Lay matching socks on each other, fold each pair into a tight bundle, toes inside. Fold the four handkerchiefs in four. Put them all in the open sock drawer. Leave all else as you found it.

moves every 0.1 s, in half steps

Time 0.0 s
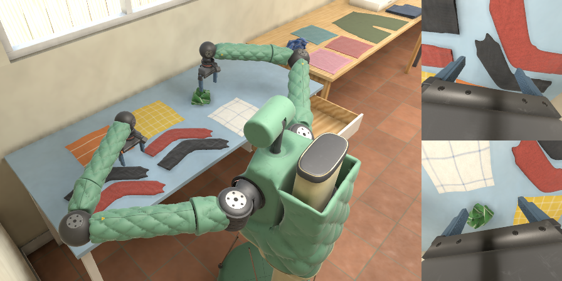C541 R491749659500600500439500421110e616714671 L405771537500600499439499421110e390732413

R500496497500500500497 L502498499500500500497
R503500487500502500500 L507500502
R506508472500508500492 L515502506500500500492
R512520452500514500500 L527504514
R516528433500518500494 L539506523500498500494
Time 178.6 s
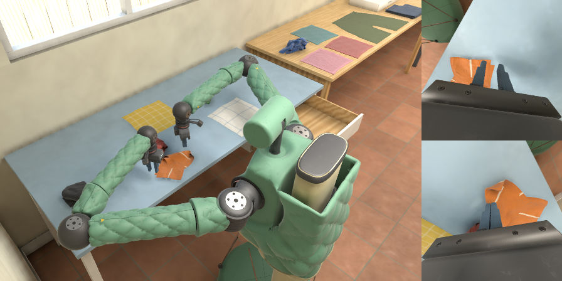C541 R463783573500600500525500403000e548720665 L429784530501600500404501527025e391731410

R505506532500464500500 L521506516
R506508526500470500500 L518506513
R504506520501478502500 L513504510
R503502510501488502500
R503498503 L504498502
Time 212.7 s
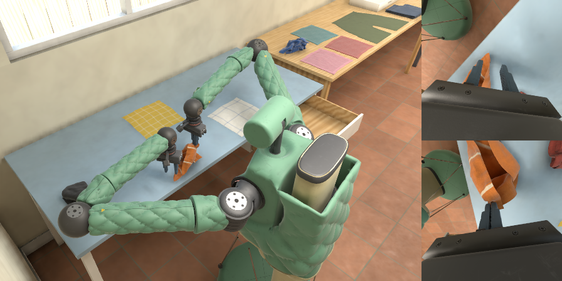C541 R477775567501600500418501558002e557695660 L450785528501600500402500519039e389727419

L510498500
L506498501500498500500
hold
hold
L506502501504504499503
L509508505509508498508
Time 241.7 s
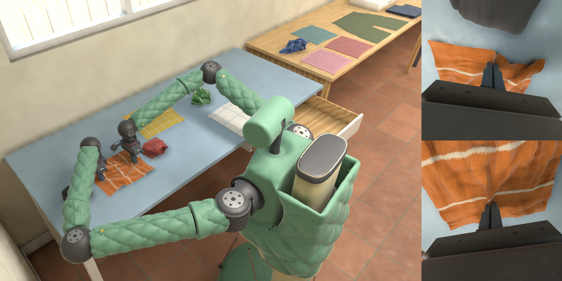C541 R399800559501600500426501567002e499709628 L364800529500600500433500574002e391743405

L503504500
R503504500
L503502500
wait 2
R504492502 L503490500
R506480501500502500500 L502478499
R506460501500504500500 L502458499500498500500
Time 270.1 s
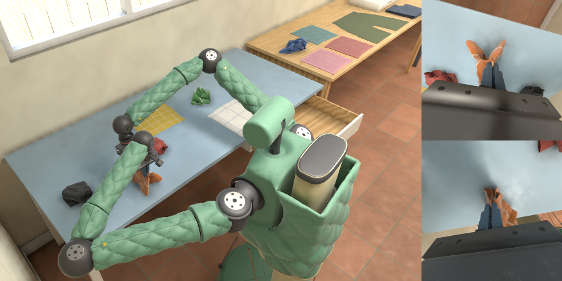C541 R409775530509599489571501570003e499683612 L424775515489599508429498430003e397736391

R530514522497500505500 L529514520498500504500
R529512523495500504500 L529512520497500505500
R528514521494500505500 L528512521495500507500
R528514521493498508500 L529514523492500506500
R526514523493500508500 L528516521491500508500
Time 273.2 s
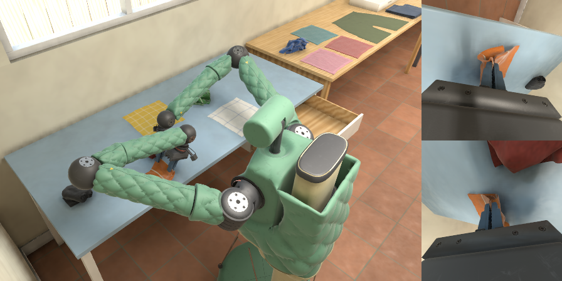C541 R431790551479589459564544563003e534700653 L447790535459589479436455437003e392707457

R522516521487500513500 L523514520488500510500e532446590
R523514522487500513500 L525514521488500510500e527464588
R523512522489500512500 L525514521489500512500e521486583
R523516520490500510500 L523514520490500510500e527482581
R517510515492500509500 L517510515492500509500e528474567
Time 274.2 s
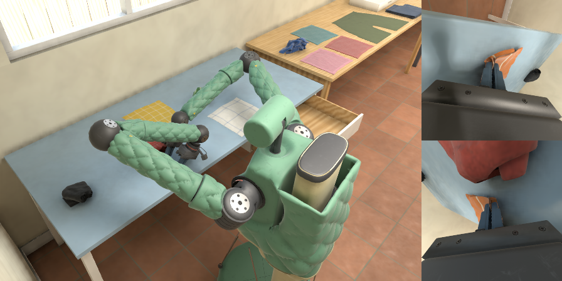C541 R439796559467578447556561556003e549713664 L454796543447578467444439445003e404692486

hold
hold
R500498497 L500498497
R499498496 L499500496
hold
hold
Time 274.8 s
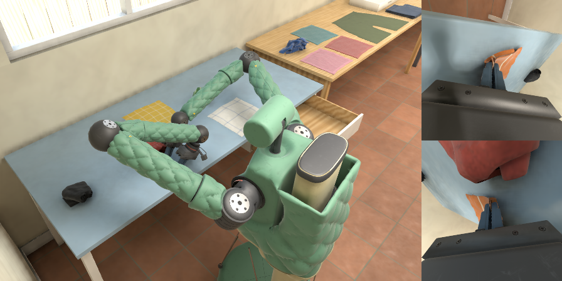C541 R439796559467578447556561556003e549713664 L454796543447578467443439445003e403692485

hold
R498494494500500500517 L497494493500500500517
R492490491 L494490489
L495490491
R499492496 L502492496
R505486503 L513486503
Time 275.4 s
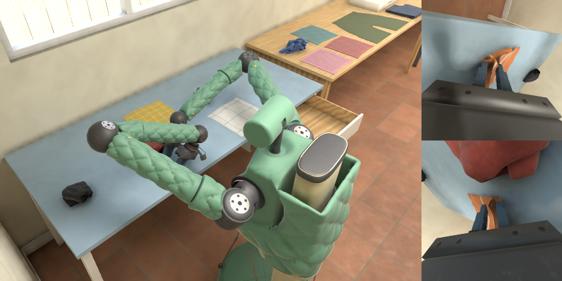C541 R438795558467578447556561556020e548713663 L453795542447578467443439445020e403691483

R510474512 L525474508
R519456526503500500500 L531456516502500499500
R524444540507500499504e546482512 L530444525501500494504
R522440549517498496500e537460501 L522442531505502483500
R513446551526496494500e520450489 L516450533507504474500
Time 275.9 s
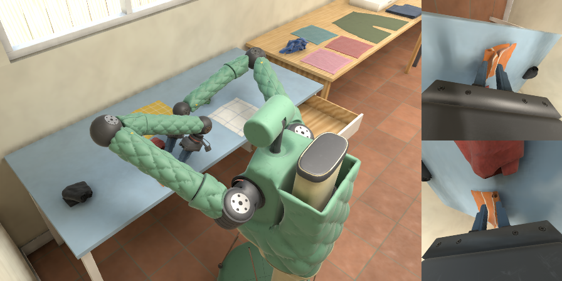C541 R442784566468581452556557559020e557707665 L460784547451581468440442445023e406686484

R504466533521496494500e504468489 L505468519506502479500
hold
R501500502502500499500
hold
hold
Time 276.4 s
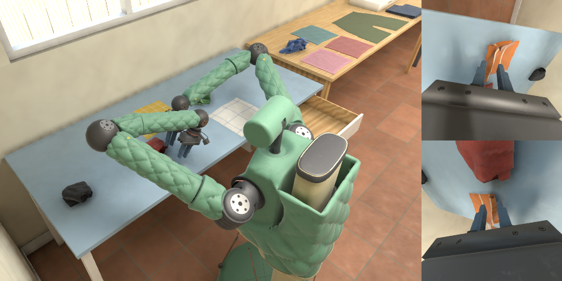C541 R443780571471586459557550565024e559701663 L461781550458586471434450444024e404687480

hold
hold
hold
L502498499
R500494503503500500503 L501494502500500497503
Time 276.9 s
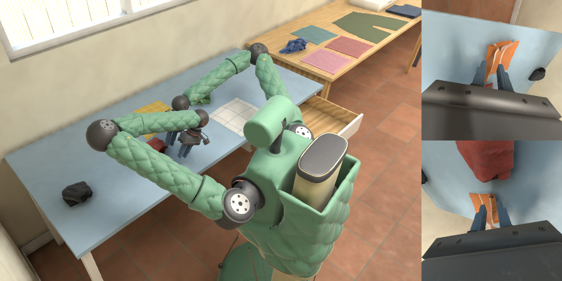C541 R443780570471586459557550565024e559701663 L461781550458586471435449444024e404687480

R500478528513498497500 L500478516503502487500
R500460554523496494506 L495462529505504478506
R498452571528494493500 L489454534509506472500
R497460577528492493500 L484458531509508472507
R495470576525484493500 L477466529507518477500
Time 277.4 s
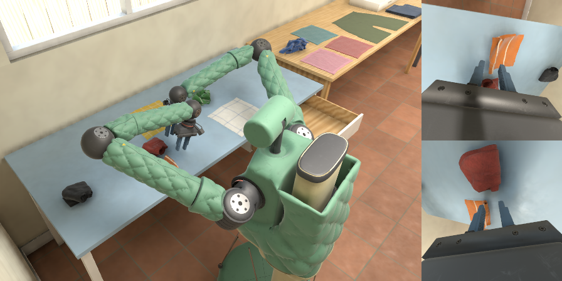C541 R443773584476593474556536575030e562694661 L459773557474594476424465445031e400691472

R493476575521474491500e493496498 L470472529508526481500e481528467
R492480576518468491500e489504499 L465476533509532482500e481530469
R490480580517468492503e487508500 L461476534510532484500e480532472
R485482584517470492500e483512501 L458478537509530485500
R485482584517472492504e480510498 L455478536509528485503
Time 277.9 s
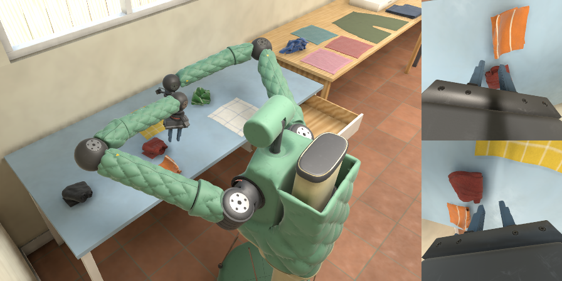C541 R440768605488598484537519591033e562693661 L450767566485598488408481465031e396697464

R484484585517472492500e476508496 L453480540509528485500
R482486583515472493500e476508496 L450482543509528485503
R482488583515470493500 L448484544509530485500
R485490584517470492500 L447488545509532485500
R486492578513468494500 L445492547507532489500
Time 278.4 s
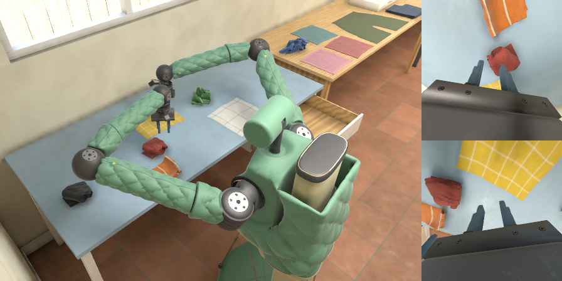C541 R436765625497600494515506599034e559694660 L438763576496600496401495487036e393706461

R487496573510464497500 L443496551507534492500e493532526
R489502566506464498500 L446502557503536497500e497528541
R489506563503466500500 L446504561503536500500e500526551
R491508559501466502500 L450510566501534502500e503528562
R491510556501466502500 L452510567501532502500e506526565
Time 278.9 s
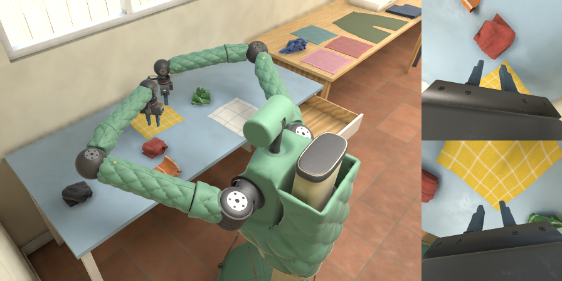C541 R433766645500600500481500598034e558699662 L422764593501600500402501520036e392711470

R492512550500468500500 L453512569501532502500e507530569
R492512548500468500500 L454512568501532502500e510528569
R492512545500466500500 L454514568501534502500e512528572
R493514542500466500500 L456512566501534502500e514528571
R492512538501464502500 L456514564501536502500e514532568
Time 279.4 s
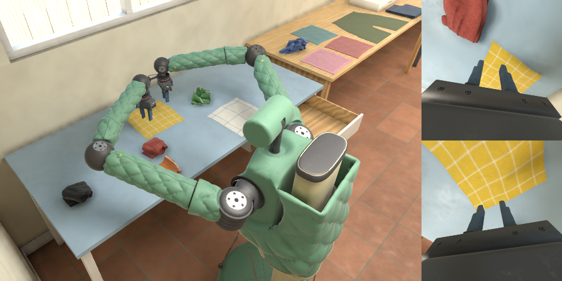C541 R430770658500600500452501588034e557705664 L410768611500600500413501548036e395716485

R492512532503466500500 L458516557501534502500e516530567
R494514531502476499500 L456518556501526502500e518530567
R493514529500484500500 L451520560501518502500e522532572
R493516529500488500500 L448526560500514500500e526534577
R494518525500488500500 L451528557500514500500
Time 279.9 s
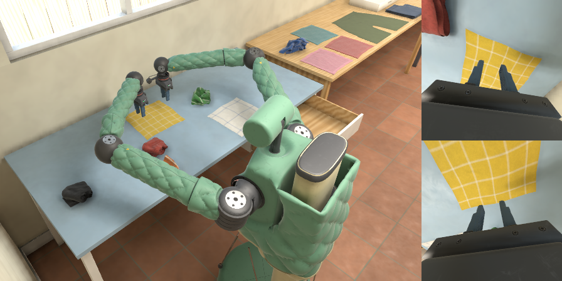C541 R428775667500600500435500576034e555709665 L398774627501600499425501566036e399722500

R497516518501488502500 L463526543501512502500
R499512508501490502500 L471522528501510502500
R500504500 L484510513501506502500
hold
hold
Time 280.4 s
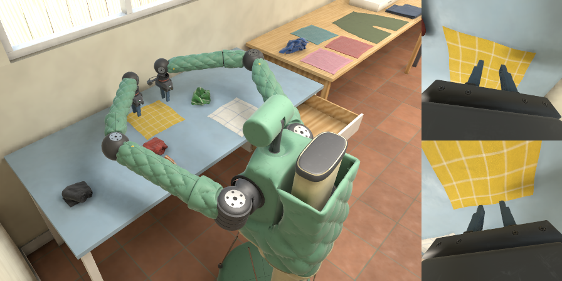C541 R428779670500600500430500572034e555711665 L391779635500600499431501572036e402726508

hold
R500508497 L500508497
R502518496 L500520497
R502532493 L502534496
R502540493 L502540496502502499500e503530516
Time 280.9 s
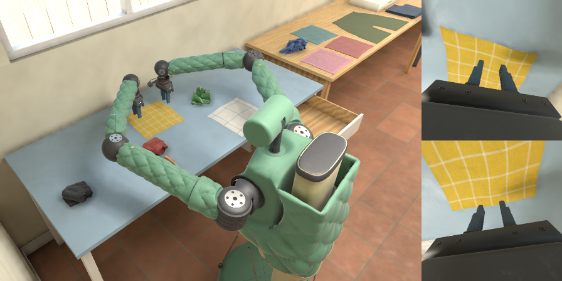C541 R428781670500600500430500572034e555713666 L391782635500600499430501572036e402728508

R502544493500502500500 L502544496
R502544493e479526499 L502544496
R502546493 L502546496501502502500
R502546493 L500546497
R502536496500502500500 L500536497
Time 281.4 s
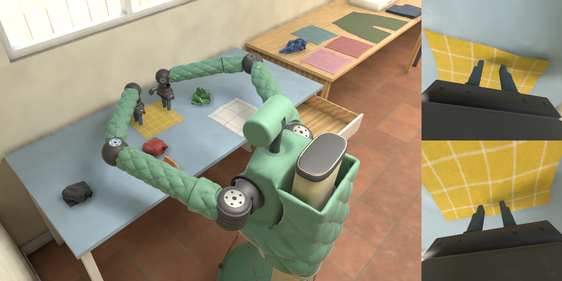C541 R428795669500600500431500572034e554717667 L391796634500600500432500573036e401734507

R500524497 L502524499
R502512499 L502512496
hold
L500498497500500500497
hold
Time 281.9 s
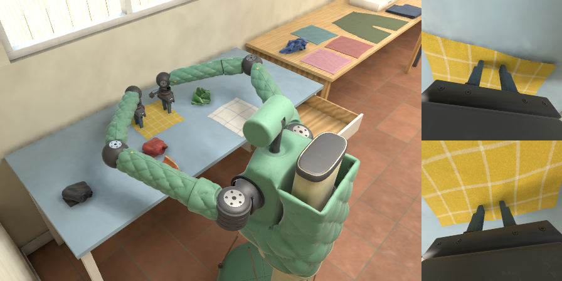C541 R428799669500600500432500573034e554719667 L392800634500600500432500573036e400736507

R500496497
L500498497
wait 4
R500500497 L500500497
R500502497 L500502497
R500504497
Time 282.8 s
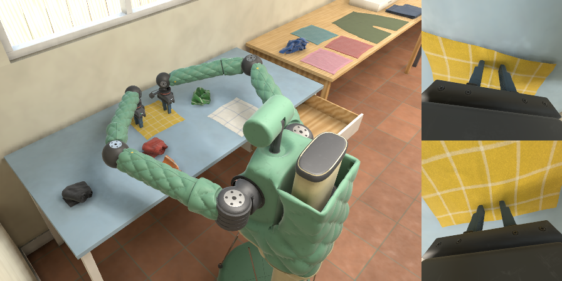C541 R428800669500600500432500573034e554720667 L392800634500600500432500573033e400736507

R500504497
R500506497 L500504497
hold
R500504497
R500504497500500500493 L500504497500500500496
hold
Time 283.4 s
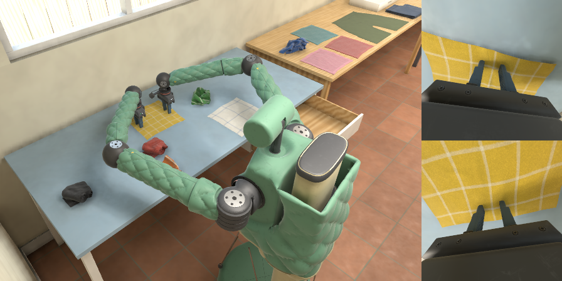C541 R428800668500600500432500573034e553720667 L392800634500600500432500573033e400736507

hold
L500502497
R502504499502500499496 L500502497500500500494
hold
R500502497500500500494 L500502497500500500495
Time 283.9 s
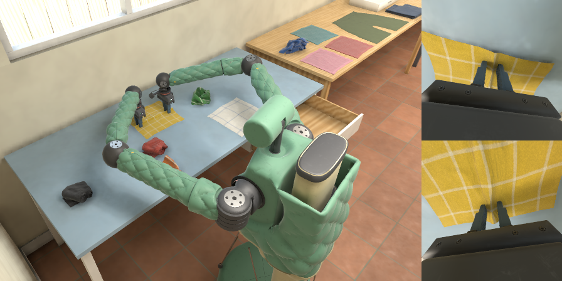C541 R428800668500600500432500573024e553720667 L392800634500600500432500573023e401736507

hold
R502504499500500500495 L500504497500500500495
L500502497
R502502499500500500493 L500502497502500499493
R502502499500500500493 L500502497502500499493
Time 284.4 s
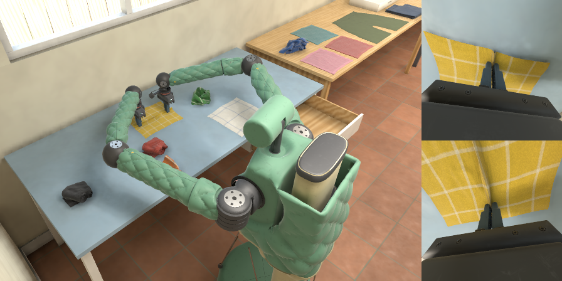C541 R428800669500600500432500573003e553720667 L391800634500600500432500573003e400736507

R500504497502500499495 L500504497500500500495
hold
L500502497
R502502499
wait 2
R502490499500500500500 L500490497
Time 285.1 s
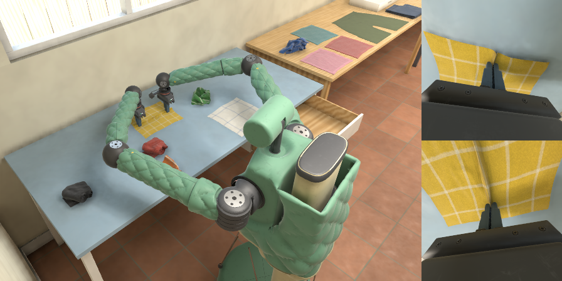C541 R428800668500600500432500573002e553720667 L391800634500600500432500573002e401736507

R502476499 L500474497
R502452496 L500452497
R503434495 L502434496
R503428495 L501430494e511476517
R503430497500498500500 L502430496e512474518
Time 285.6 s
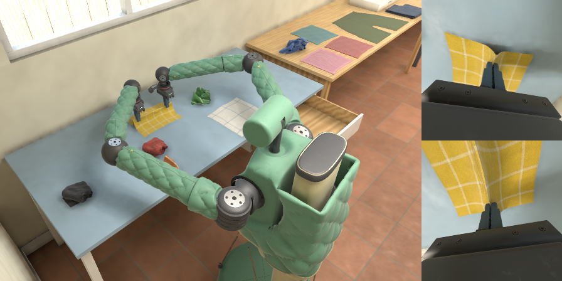C541 R429788668500600500432500573002e555715666 L391788634500600500432500573002e401731507

R502434499 L502432496e512478518
R503434500500498500500 L505434496500498500500e512482518
R503432500500498500500 L506432495500496500500e513480516
R507432499500498500500 L512432493e513478516
R519440498500498500500 L525440490500498500500
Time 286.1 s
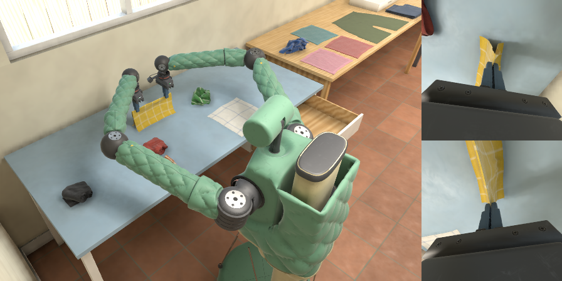C541 R429772669500600500430500572002e557709665 L393772634500600500430500572002e402722506

R535450495 L540450489
R549464491 L550464488
R558472489e538492508 L558472489
R563482485 L561482487
R563486483 L561488484
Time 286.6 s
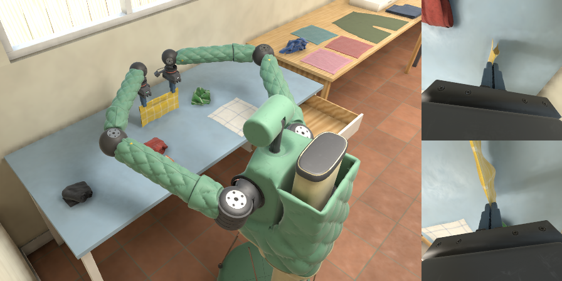C541 R441763667499600500430500571002e569704667 L406763631500600500430500571002e402717504

R563494480 L561494479e500504500
R562498478 L560498475e499502498
R562502475 L560502472e497506497
R558506474 L557506472e497510500
R548510477 L547508475e497512500
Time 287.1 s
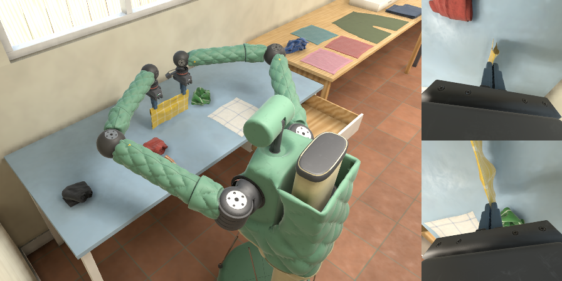C541 R457764661499600500430500571002e584706669 L421763626500600500430500571002e401716500

R535508482 L533508481e498512504
R517504489 L517504489
hold
hold
hold
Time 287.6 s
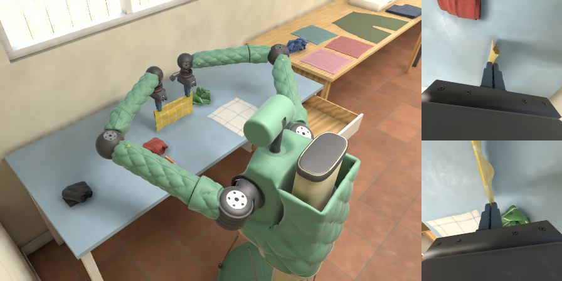C541 R461765659500600499430500571002e588706670 L425765624500600500430500571002e400716499

hold
hold
L499496496
R502494496
L499496496
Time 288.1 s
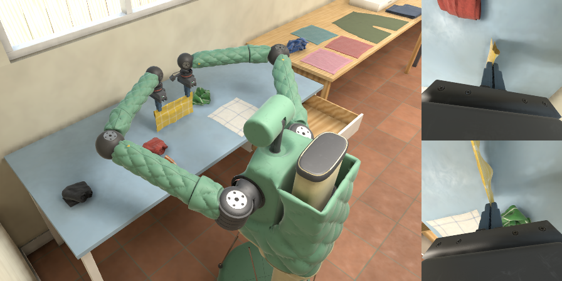C541 R462765659500600499430500571002e588706670 L425765624500600500430500571002e400716499

hold
hold
hold
hold
hold
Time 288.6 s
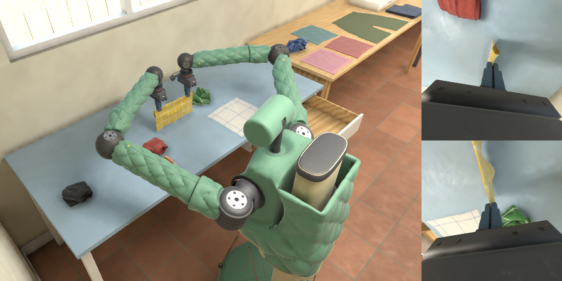C541 R462765659500600499430500571002e588706670 L425765624500600500430500571002e400716499

hold
hold
R503504495 L502504493
R507514492 L505512491
R511522488 L512522486
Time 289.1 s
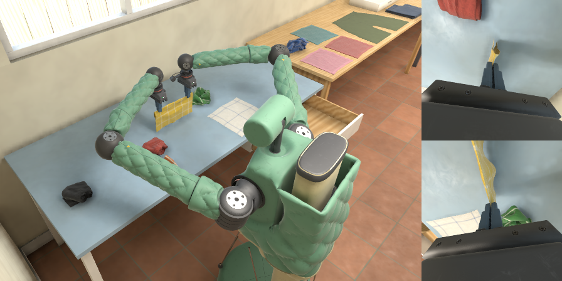C541 R462767658500600500430500571002e589707670 L426766623500600500430500571002e400717499

R516528485 L516528482
R519528479505500503500 L518530478503500503500
R521526478508500507500 L520528477508500507500
R522522477509500508500e515510503 L523524474509500508500e493510485
R524522476508500507500e515508503 L523520474509500508500
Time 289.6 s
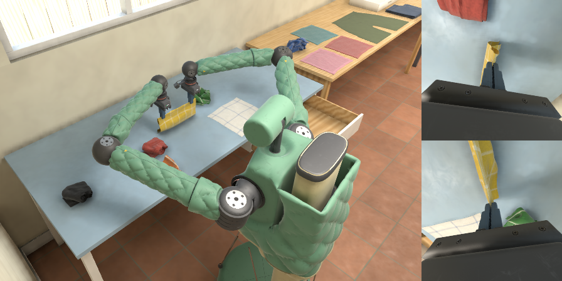C541 R466774655497600503430496571002e594710671 L430773619497600503430496571002e397720494

R524520476508498507500e515510503 L523520474506500508500
R524522476508500507500 L521522475506500508500
R524524476510500510500 L521524475509500508500
R522520477512500511500 L521520475512500511500
R522518477512500511500 L524520476513500513500
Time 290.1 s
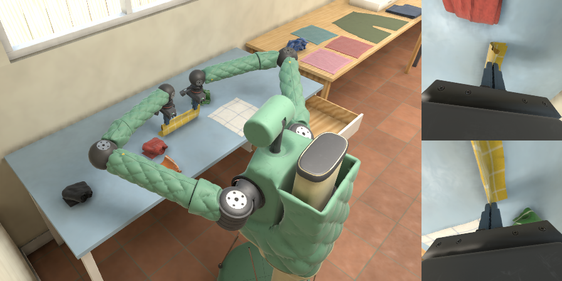C541 R472780648488599512430484570002e601712672 L436780613489599512431484570002e395720488

R524518476512500511500 L524518476510500512500
R524520476512500511500 L523520474512500511500
R524520476512500511500 L523520474512500511500
R523520474512500511500 L523520474512500511500e497506493
R522520477512500511500 L523518474512500511500e498502494
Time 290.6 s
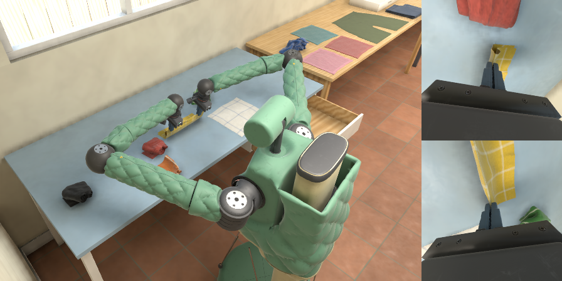C541 R478786642479595521433470568002e608716672 L442786607479595522433470568002e393721484

R524520476513500513500 L523518474512500511500
R524518476513500513500 L523520474512500511500
R524516476512500511500e510510500 L522518477511500514500
R524518476512500511500 L524518476511500514500
R524518476513500513500 L524518473513498513500
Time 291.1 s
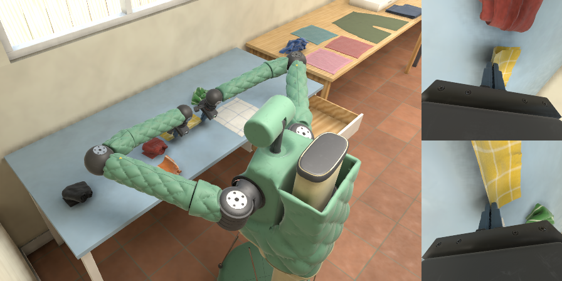C541 R483791637470590530436457564002e613719672 L447790602470590531437457565002e393721482

R524518476512500511500 L523518474512498511500
R522518477510500510500 L523518474510500510500
R522518477509500508500 L521518475506500508500
R519516479508500507500 L518516478505500506500
R514510486 L513510484505500506500
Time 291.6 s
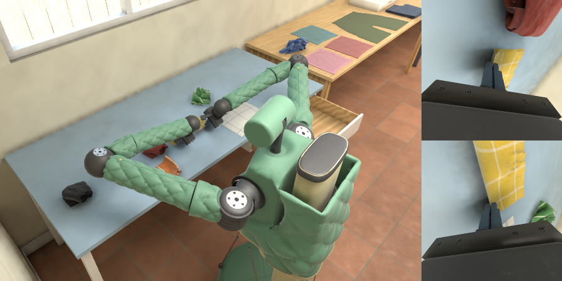C541 R489797631461584538441445559002e616723673 L453796595462584539441446560002e392724482

R508502491504502502500 L508504491
R503498495 L503500495
Le501500504
R500498500500500500500
hold
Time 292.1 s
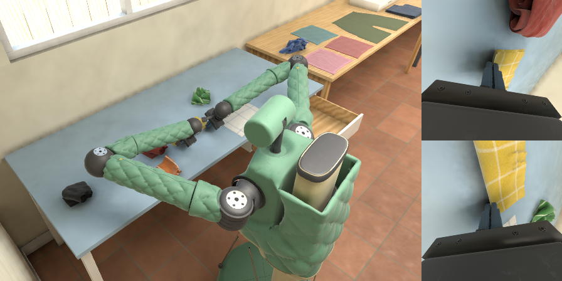C541 R490798630461583540442444559002e616724673 L454797595461583540442444559002e392724482

R502496499500500500516 L499496498500500500516
R498492501 L496494501
R494490505 L493492503
hold
R499494498 L500494497
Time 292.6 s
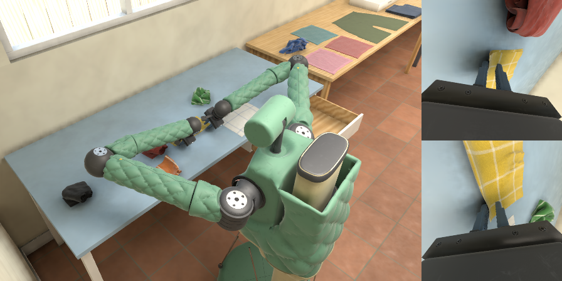C541 R489797631460583540442444559018e616724673 L453796595461583540442444559018e392723482

R505488491 L510490490
R512480486e500490497 L517480483
R516466482499496496500 L517466483496502498500
R517456483498492491504 L510454487492506496504
R513458487495484484500 L502452493485512491500
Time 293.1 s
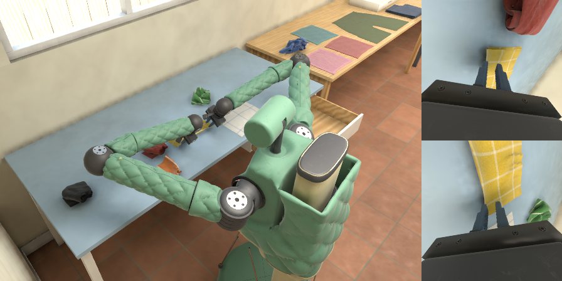C541 R492791628462584538439446558022e618721672 L456790593463585538442447562022e393720481

R509468492492478478503 L493458498479518486503e503474485
R507470497491476476500 L485456504475520484500e504480492
R509468498490474475504 L482454507472520484504e503484497
R510468497490474475500 L479458509472520484500e503490503
R509474495490474475500 L479464512475522484500
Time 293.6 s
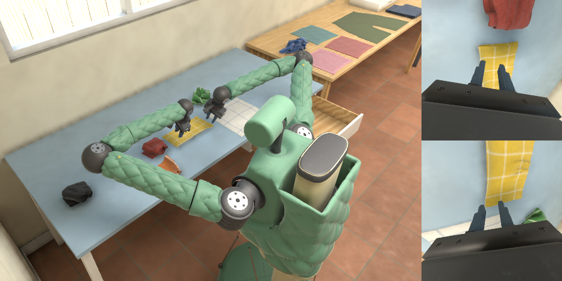C541 R494784628474594524418465546029e621716670 L452780594480595522449470581029e393713478

R506480495494474477500 L479476512477524488500
R503486495496472480504 L482486512481528489504
R501492494499470486500e486490501 L483496514487530493500
R498494494501468492500e487492500 L482498519491534495500
R497494493502468493500 L482498525493536495500
